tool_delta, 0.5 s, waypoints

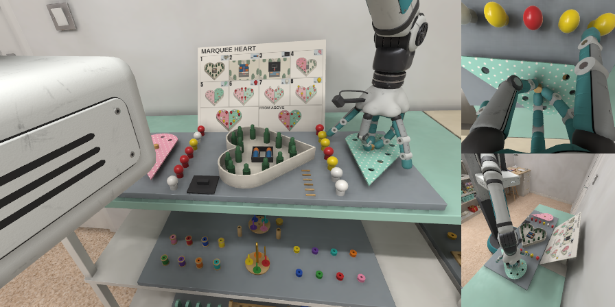R 331 324 535, 0 100 0, 85 0 53, 11, tips 0 -13 146, 100 -32 140, 8 11 146, -8 11 146, -98 -32 140. Base. Camera 1179, -4 52 85, 100 8 0

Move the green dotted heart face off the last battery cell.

R456468477500500432489t500507496i500500500m497496497r503496497l509503505 B500500500
